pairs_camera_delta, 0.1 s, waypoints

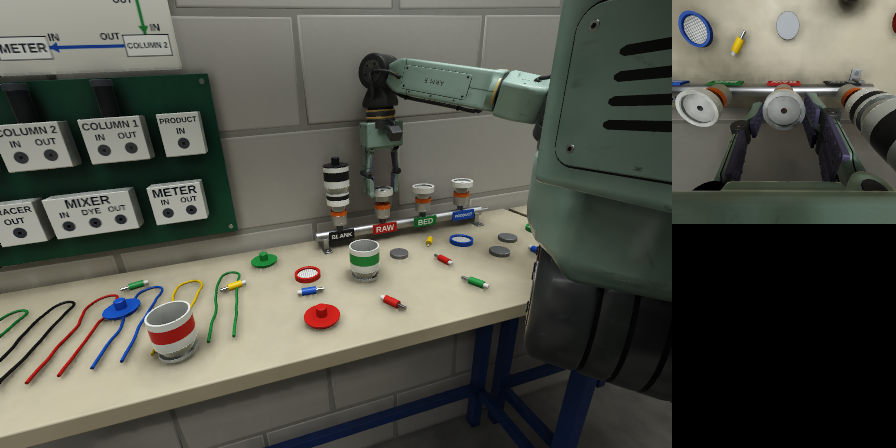R 109 -89 734, 7 93 36, -96 16 -22, 50. Base. Camera 316, -7 -93 -35

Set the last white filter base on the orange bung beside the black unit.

position x=+0 y=+8 z=+4 rotation rx=+0.0 ry=+0.2 rz=+0.3 grip=-5 | base forward=-1 left=+0 turn_left=+0.0
